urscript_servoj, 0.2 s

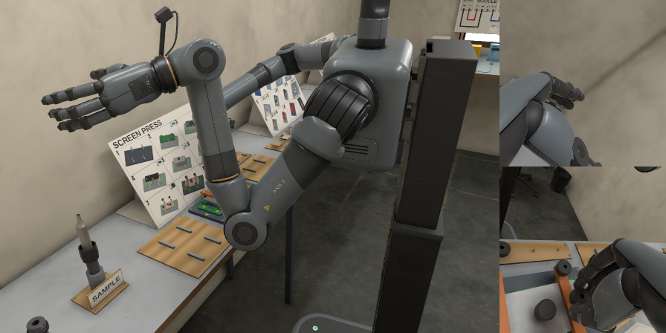R joints 66 47 -80 94 115 -61 -78, 483 -48 893, 1 0 -100, -56 83 0, 16, tips 16 32 123, 25 66 125, 6 64 124, -14 42 56. L joints 25 19 14 140 -23 -98 107, 483 430 1347, 98 6 -17, 9 -98 16, 96, tips 17 13 122, 29 -106 123, 6 -107 125, -18 -107 121. Torso joints 731. Base. Camera -35 920 1545, 34 -81 -48, -93 -37 -3
servoj([1.1552, 0.8248, -1.3958, 1.6419, 2.0091, -1.0604, -1.3591]) # right
rq_move(211) # right
set_thumb([0.016, 0.032, 0.123]) # right
set_index([0.025, 0.066, 0.125]) # right
set_middle([0.006, 0.064, 0.124]) # right
set_ring([-0.014, 0.042, 0.056]) # right
servoj([0.4393, 0.3285, 0.2510, 2.4453, -0.4010, -1.7186, 1.8757]) # left
rq_move(0) # left
set_thumb([0.017, 0.013, 0.122]) # left
set_index([0.029, -0.106, 0.123]) # left
set_middle([0.006, -0.107, 0.125]) # left
set_ring([-0.018, -0.107, 0.121]) # left
set_torso([0.731])
set_base([0.000, 0.000, 0.0000])

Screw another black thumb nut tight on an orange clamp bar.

servoj([1.2161, 0.6027, -1.3736, 1.3041, 2.0485, -1.3879, -1.7563]) # right
rq_move(250) # right
set_thumb([0.020, 0.058, 0.113]) # right
set_index([0.024, 0.051, 0.120]) # right
set_middle([0.006, 0.052, 0.119]) # right
set_ring([-0.013, 0.042, 0.057]) # right
servoj([0.4400, 0.3289, 0.2520, 2.4474, -0.3997, -1.7197, 1.8746]) # left
set_base([0.000, 0.000, 0.0007])
